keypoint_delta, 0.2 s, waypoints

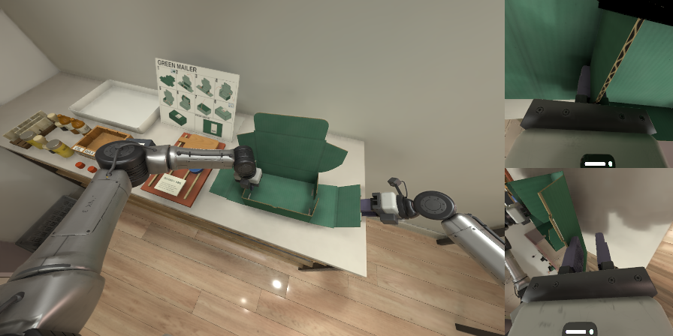R 362 549 185, -63 74 22, 71 67 -24, 23. L -5 627 310, 13 99 -4, 94 -14 -31, 2. Base. Head 18 58. Camera 1471, 0 85 53, 100 0 0

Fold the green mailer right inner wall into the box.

R477510506472473510528527490 L499510497499500502508500499 B500500500
